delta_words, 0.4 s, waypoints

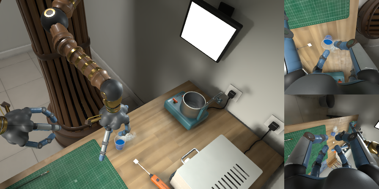R -298 722 443, 56 71 43, 82 -50 -26, 39, tips 0 -29 179, 29 0 179, 0 29 179, -29 0 179. L -56 841 513, 3 100 -1, -95 3 30, 27, tips 0 23 179, 146 0 157, 0 -24 179, -143 0 160. Camera 1762, 6 74 67, 100 -8 0

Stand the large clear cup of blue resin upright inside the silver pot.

R right 0 tipaway 0 open 1t500500500i500500500m500500500r500500500 L left 4 down 55 near 2 tipnear 1 open 1t500501500i501500500m500500500r496500496
